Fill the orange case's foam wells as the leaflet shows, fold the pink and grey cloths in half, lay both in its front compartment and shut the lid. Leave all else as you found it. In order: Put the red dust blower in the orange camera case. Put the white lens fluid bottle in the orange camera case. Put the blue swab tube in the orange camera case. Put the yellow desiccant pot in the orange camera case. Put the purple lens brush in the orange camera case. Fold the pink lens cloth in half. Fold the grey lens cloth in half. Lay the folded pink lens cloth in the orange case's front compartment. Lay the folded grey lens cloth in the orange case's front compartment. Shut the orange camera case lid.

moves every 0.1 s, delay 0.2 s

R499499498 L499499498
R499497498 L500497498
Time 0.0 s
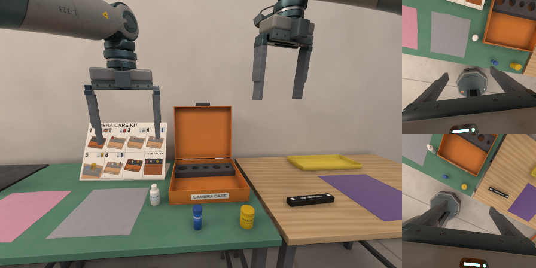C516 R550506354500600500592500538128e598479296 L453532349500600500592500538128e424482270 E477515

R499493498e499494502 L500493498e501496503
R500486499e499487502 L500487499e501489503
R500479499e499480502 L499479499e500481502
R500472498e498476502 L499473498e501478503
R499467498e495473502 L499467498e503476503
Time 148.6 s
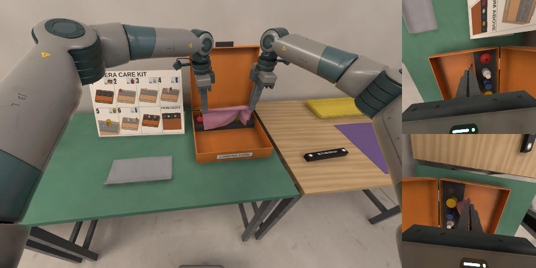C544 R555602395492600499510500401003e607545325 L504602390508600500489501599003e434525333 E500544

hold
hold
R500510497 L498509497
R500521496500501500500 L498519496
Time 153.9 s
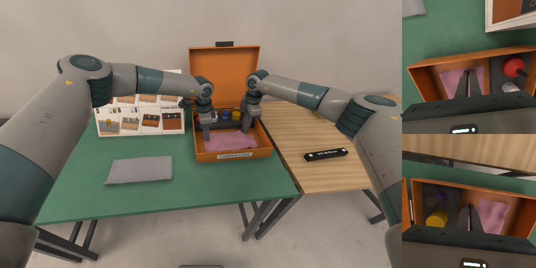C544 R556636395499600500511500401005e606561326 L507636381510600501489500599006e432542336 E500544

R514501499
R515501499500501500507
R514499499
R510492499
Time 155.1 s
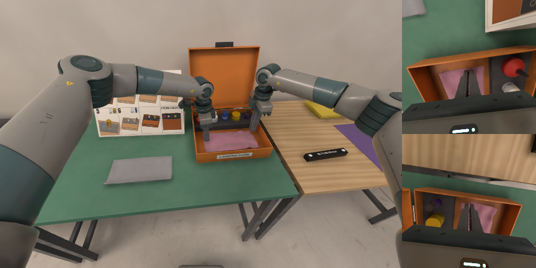C544 R561628388500600500510500401004e614557321 L507637381509600501489500599004e432542337 E500544

R497497493
hold
hold
R499505500
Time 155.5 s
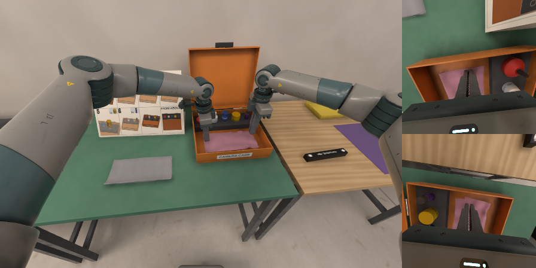C544 R559627384500600500510500401004e616556321 L507637381510600501489500599004e432542337 E500544

R500512500 L499501499
R501518500
R501520500
R500518499
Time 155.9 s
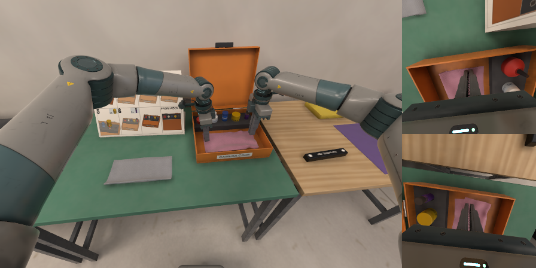C544 R559631384500600500510500401004e616558321 L507637381510600501489500599004e432542337 E500544

R500515500
R499510503 L498501502
R498505508 L498501505
R496501511 L498501508
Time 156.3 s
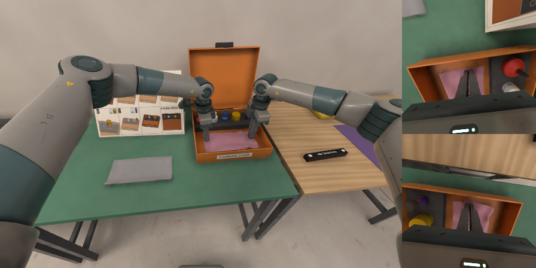C544 R560637385500600500510500401004e615561321 L507637382510600501489500599004e432542337 E500544

R496501513 L498501509
R497501513 L498501510
R497501513 L498501510
R497501512 L498501509
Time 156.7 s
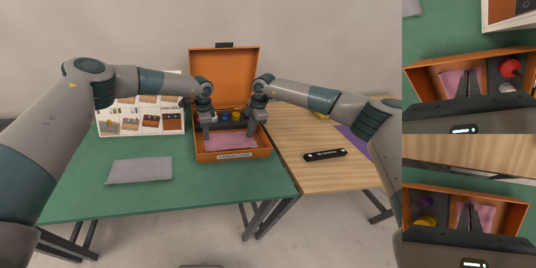C544 R559637389500600499510499401004e611561323 L506637385510600501489500599004e433543337 E500544

R497499511 L498499508
R497488507 L498489505
R498476503 L499477502
R499467499 L500467499
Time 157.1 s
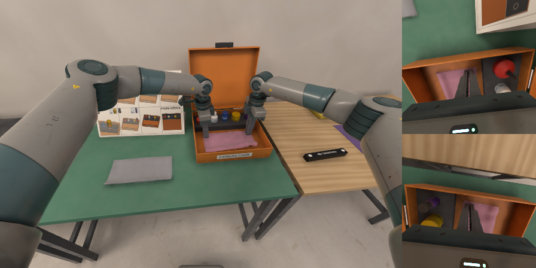C544 R558636393500600499510499401004e608561324 L506636387510600501489500599004e434544337 E500544

R500467497 L500467496
R500477497 L499477497
R499489498
hold
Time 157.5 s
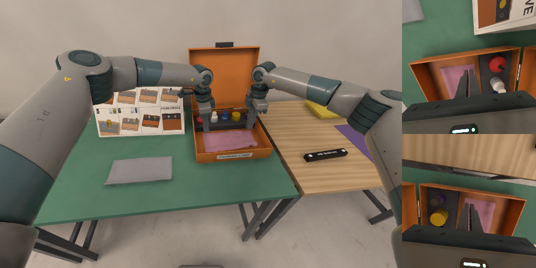C544 R558626393500600500510500401004e609556324 L506626387510600502489499599004e433538336 E500544

hold
R499498499
hold
hold
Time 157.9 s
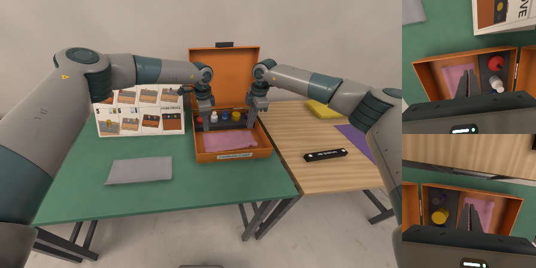C544 R558626392500600500510500401004e609556324 L506626387510600501489500599004e433538336 E500544

hold
R500499499
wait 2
R496486494500500503500 L497486494e499490498
R489474489500500506505 L491475488500500501505
